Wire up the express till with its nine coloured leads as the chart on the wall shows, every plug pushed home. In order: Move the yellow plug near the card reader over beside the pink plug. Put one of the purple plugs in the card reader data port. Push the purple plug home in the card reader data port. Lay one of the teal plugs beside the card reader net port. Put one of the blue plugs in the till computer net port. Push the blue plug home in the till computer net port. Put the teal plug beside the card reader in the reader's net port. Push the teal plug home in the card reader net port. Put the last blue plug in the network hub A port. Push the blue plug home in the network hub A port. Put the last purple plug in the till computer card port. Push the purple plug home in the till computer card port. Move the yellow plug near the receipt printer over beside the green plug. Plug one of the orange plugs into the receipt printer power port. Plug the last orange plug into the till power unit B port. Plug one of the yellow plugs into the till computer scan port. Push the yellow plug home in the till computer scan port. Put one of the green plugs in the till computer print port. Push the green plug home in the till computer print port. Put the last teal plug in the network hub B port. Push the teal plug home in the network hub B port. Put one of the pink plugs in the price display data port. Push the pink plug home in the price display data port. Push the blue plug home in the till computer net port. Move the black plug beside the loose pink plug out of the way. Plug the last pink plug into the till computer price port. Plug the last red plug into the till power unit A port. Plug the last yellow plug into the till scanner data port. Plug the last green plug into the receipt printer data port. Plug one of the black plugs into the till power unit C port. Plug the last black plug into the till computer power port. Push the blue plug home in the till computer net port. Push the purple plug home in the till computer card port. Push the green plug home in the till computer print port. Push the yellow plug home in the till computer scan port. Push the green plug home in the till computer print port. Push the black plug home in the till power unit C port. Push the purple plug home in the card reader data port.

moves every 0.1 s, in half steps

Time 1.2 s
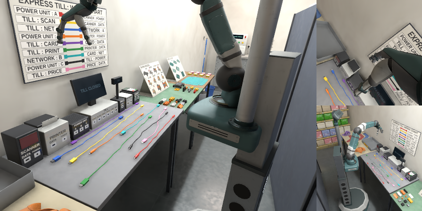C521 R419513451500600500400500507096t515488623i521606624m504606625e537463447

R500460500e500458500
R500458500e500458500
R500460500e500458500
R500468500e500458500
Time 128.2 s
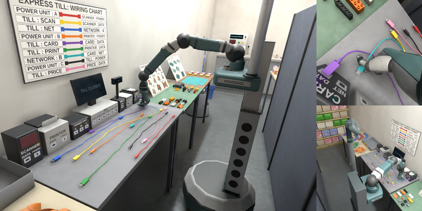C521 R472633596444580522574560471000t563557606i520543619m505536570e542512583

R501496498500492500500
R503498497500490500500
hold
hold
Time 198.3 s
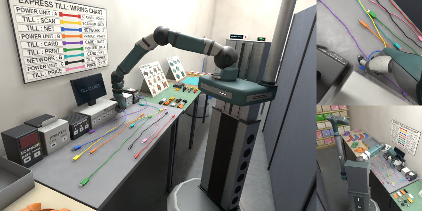C521 R437624544447580530569560461000t562559605i521544618m505537570e506505521

R504500491
R514502488
R524502488
R528502489
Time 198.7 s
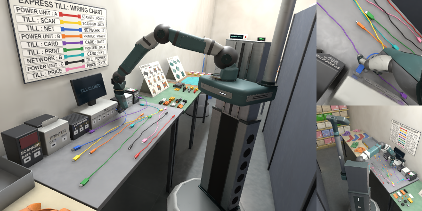C521 R440624542447580530569560461000t563560605i521543618m505537570e506503520

R531504490
R528502495
R523500500
R513500503
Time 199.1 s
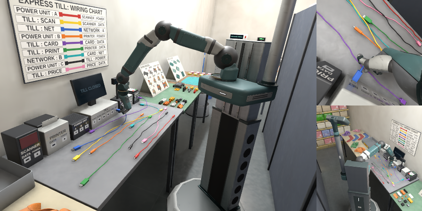C521 R446625541447580530569561461000t563559605i521543618m505537570e508499520

R504500501
hold
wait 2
Rt493498505i500502502
Rt490497507
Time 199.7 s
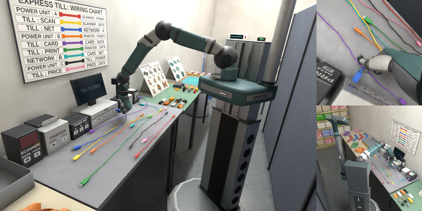C521 R446625541447580530569560461000t560558607i521544619m505537570e508498520

hold
Ri500501500
hold
hold
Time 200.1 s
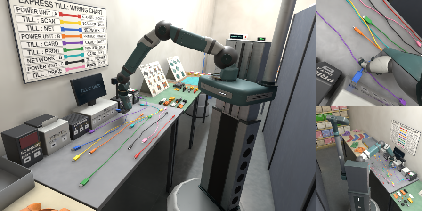C521 R446625541447580530569560461000t553556612i521545619m505537570e508498520

hold
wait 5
R497502505
R494502508
R492500508
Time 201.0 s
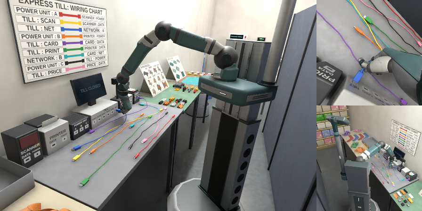C521 R446625542448580530569560461000t553556612i521545619m505537570e508499521

R493500506
R495500503
R494500501
R492498502i500498500
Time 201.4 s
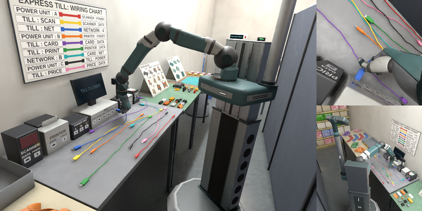C521 R444625543448580530569560461000t553556612i521547620m505537570e507500521

R490498502i499496499
R487498505i499494498
R485498506i499490496
R485498506i499487493
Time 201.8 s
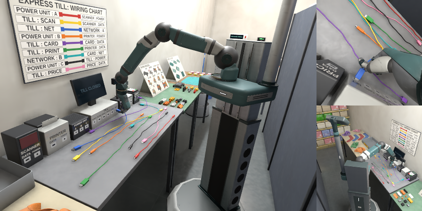C521 R444624543448580530570560460000t553556612i520549622m505537570e507501521

R482498509i499483490
R480498511i498481488
R478494512i497480487
R478496510i499479486
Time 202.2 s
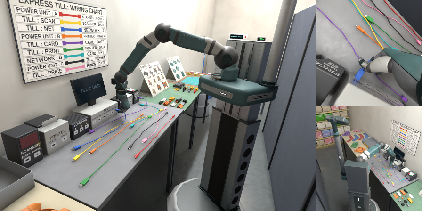C521 R443624543449581530570559460000t553556612i521547621m505537570e507501521

R481496507i501480486
Ri501480485
Ri500480485
Ri499480485
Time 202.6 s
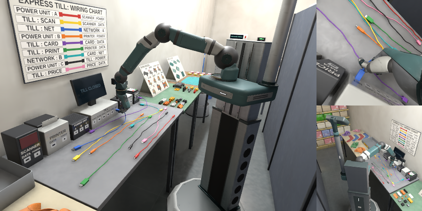C521 R443624543449581530570559460000t553556612i519545619m505537570e507502521

R481494507i498480485
R490494502i496480486
R499494496i494481486
R502492493i495483488
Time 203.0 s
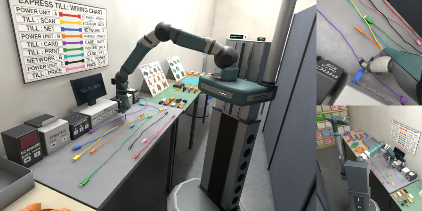C521 R444624542448580530569560460000t553556612i518532611m505537570e507500521

R504488493i498490494
R512478489i504510508
R514462490i504516511
R523456492500502500500i503515509
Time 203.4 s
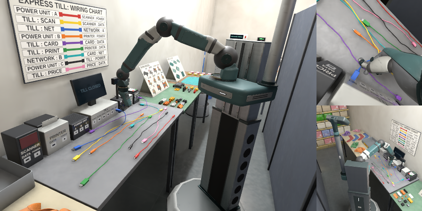C521 R446618541447579530569561460000t553556612i520539616m505537570e509494519

R532460496500504500500
R539472499500508498500i500504502
R550484502500514498500
R561492503500522500500
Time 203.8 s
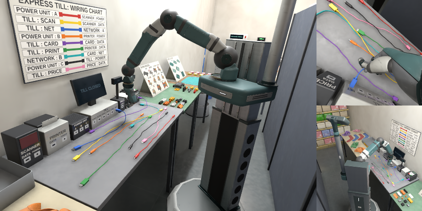C521 R456612540450580534566560455000t553556612i520545619m505537570e514485519

R567494506500532500500
R564496509500546500500
R552498510500558500500
R536498512500568498500
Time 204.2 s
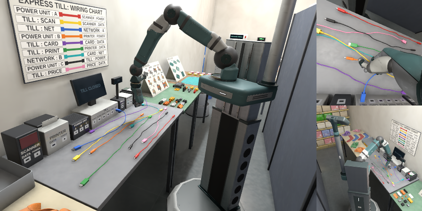C521 R469612543465579550545561434000t553556612i520545619m505537570e518479520

R524498513500576498500
R518498514500582500500
R516498516500588500500
R517498520500590500500
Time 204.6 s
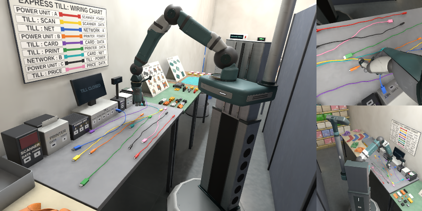C521 R474611546501580560498560420000t553556612i520545619m505537570e518479522

R517498520500592500500
R520498522500592500500
R520498524500590500500
R520498524500590500500
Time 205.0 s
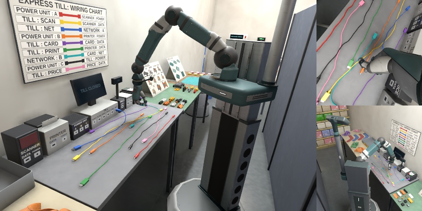C521 R480611551539580546448560439000t553556612i520545619m505537570e520480527

R520498524500592500500
R521498526500592500500
R523496527500590500500
R526496529500590500500
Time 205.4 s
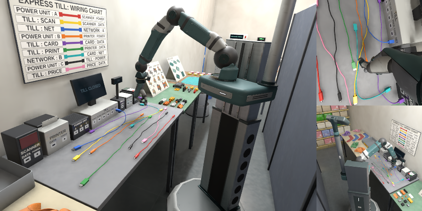C521 R486610555559580511422560485000t553556612i520545619m505537570e522479533

R528498528500590500500
R528498528500592500500
R529498526500592500500
R531498525500590500500
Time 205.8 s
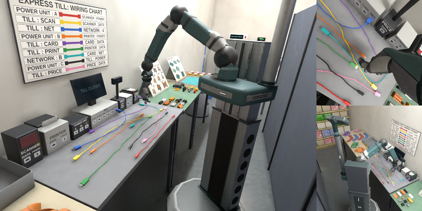C521 R492610559553580471430560538000t553556612i520545619m505537570e527478539

R533498525500590500500
R531498525500592500500
R533498525500590500500
R534498522500590500500
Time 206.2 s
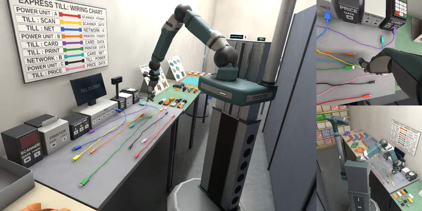C521 R498610564524580445469560574000t553556612i520545619m505537570e533475544

R536496522500592500500
R536498520500592500500
R535498518500590500500
R537498517500588500500
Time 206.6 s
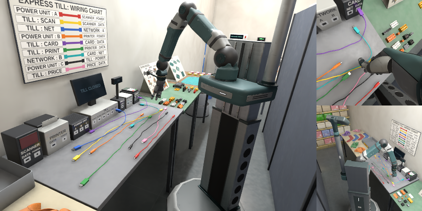C521 R504609568483580442522560577000t553556612i520545619m505537570e539472546

R541498516500586500500
R546498517500582500500
R548498519500578500500
R548496519500574500500
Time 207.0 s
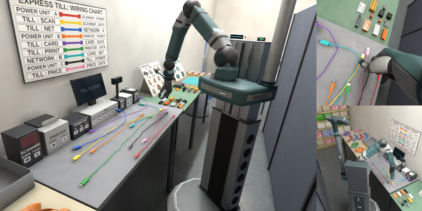C521 R513609572453580462562560551000t553556612i520545619m505537570e544469548

R548496517500570500500
R540498513500556500500
R527498510500540500500
R514500505500520500500
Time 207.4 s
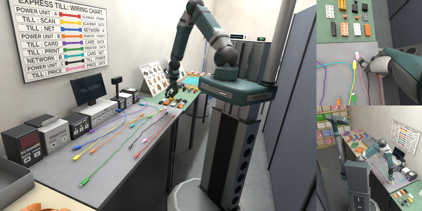C521 R520608576442580482576560525000t553556612i520545619m505537570e549466549

hold
R500500500
hold
B501500501
B508500509
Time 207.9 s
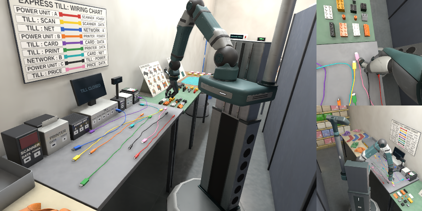C521 R520608576442580482576560525000t553556612i520545619m505537570e549466549

B521500522
B535501537
B546502549
R497500495 B555503558
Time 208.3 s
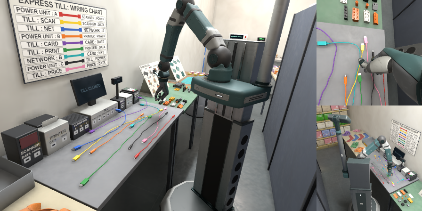C521 R499608557445580475572560533000t553556612i520545619m505537570e534466537

B560503562
B562504564
B561504564
B557503558
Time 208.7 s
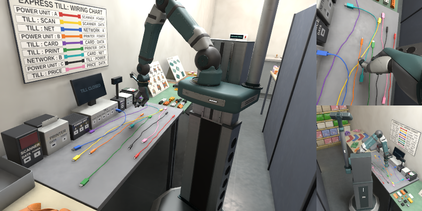C521 R469608521451580465565560547000t553556612i520545619m505537570e508466509

B548502548
B537502539
R503500503 B524501527
B511501510
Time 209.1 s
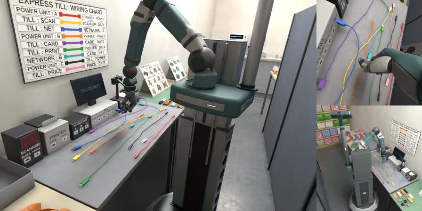C521 R457608500455580460560560553000t553556612i520545619m505537570e494466489

R501500506 B504501495
B505500483
B511500470
R500500498500502500500 B516500458
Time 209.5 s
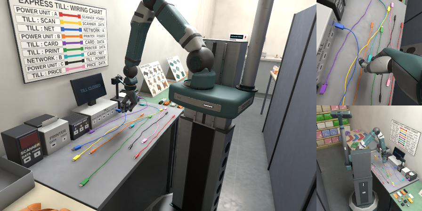C521 R457608504452580463563560549000t553556612i520545619m505537570e493467489

B520500447
B524499437
B527499429
R498500500 B528498424
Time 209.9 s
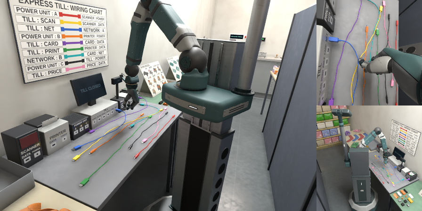C521 R458608513447580471570560538000t553556612i520545619m505537570e491466492

B529498421
B530498420
B529498422
B528498425
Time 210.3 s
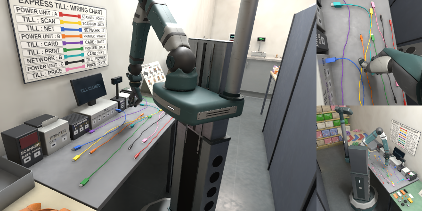C521 R461608525442580484577560522000t553556612i520545619m505537570e489467498

B526498431
B522499440
B518499451
B514499462
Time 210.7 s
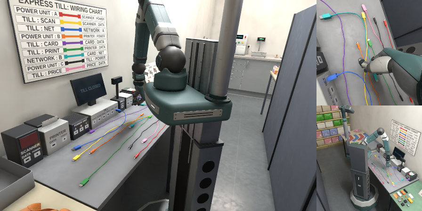C521 R467608535440580496580560506000t553556612i520545619m505537570e489467502

R500500498 B510499475
B505500488
hold
hold
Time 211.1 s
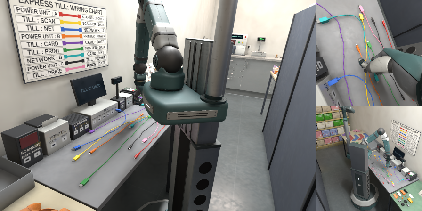C521 R467608536440580498580560503000t553556612i520545619m505537570e488467503

hold
hold
R505504521500506500500 B500500500
R512508547500512500500
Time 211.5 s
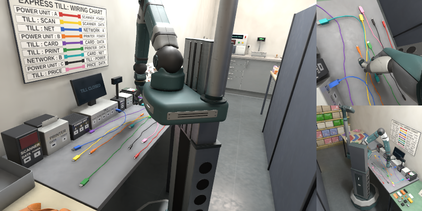C521 R468609539440580500580560501000t553556612i520545619m505537570e489467504

R516512574500520500500
R519516592500526500500
R521514602500530500500
R522512606500530500500
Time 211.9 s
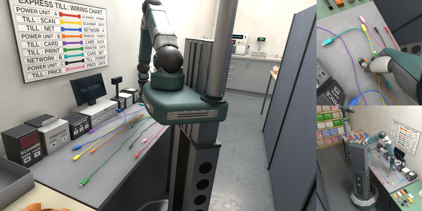C521 R472611557441580509579560488000t553556612i520545619m505537570e492474512

R522514606500530500500
R521518602500528500500
R519522594502526500500
R517526584502524500500
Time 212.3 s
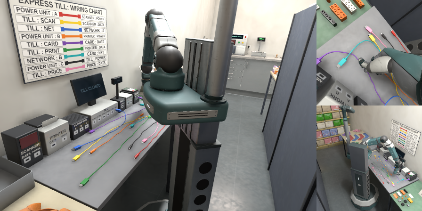C521 R478616582444580522574560470000t553556612i520545619m505537570e495486520

R513524567502520500500
R510518547502514500500
R506510525
hold
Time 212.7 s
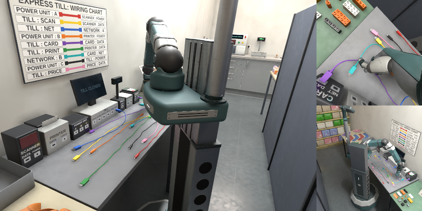C521 R480619590446580527571560464000t553556612i520545619m505537570e497494525

hold
R500500498500500500500
R496502501t500498501
R486516510
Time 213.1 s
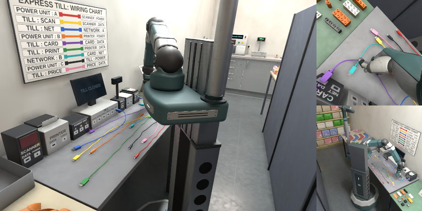C521 R479620591446580527571560464000t553556612i520545619m505537570e497495525

R476530518500498500500
R473540523500496500500
R475540523500496500500
R481538515
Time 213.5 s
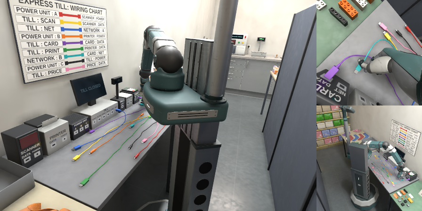C521 R473628595446580525572560465000t553555612i520545619m505537570e494505528

R492532508
R499524504
R503516503
Rt500497501
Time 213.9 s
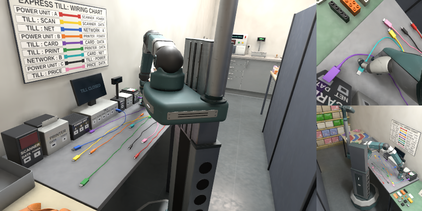C521 R473633596446580526572560465000t553554613i520545619m505537570e493510529

Rt501494502
Ri500501501
Rt501494502
Rt500501500
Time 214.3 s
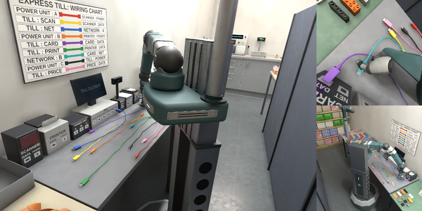C521 R473633596446580526572560465000t554548615i520546620m505537570e493511529

R500500500t489503502
Rt489504502
Rt489503502i500499499
Rt489504501i500498498
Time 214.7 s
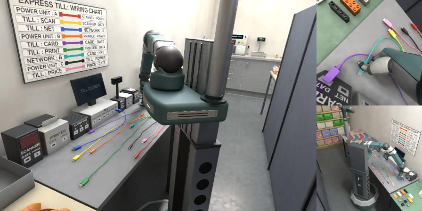C521 R473633597446580526572560465000t549550616i520546620m505537570e493511529

Rt489503502
Rt489502502i500496498
Rt489501502i500495497
Rt489500503
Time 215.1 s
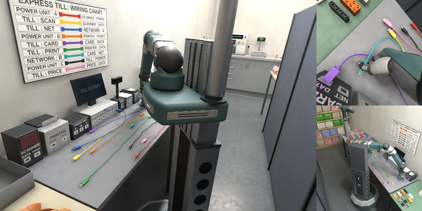C521 R473633596446580526572560465000t548549616i521546620m505537570e493511529

Rt491499503
hold
hold
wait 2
R500498500
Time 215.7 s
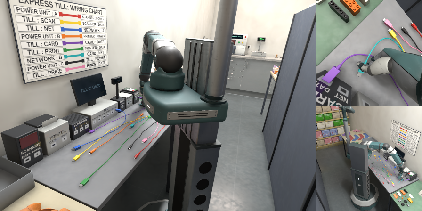C521 R473633596446580526572560465000t549547617i521545619m505537570e493511529

R500488500
R500478500
R500472500
R500472500
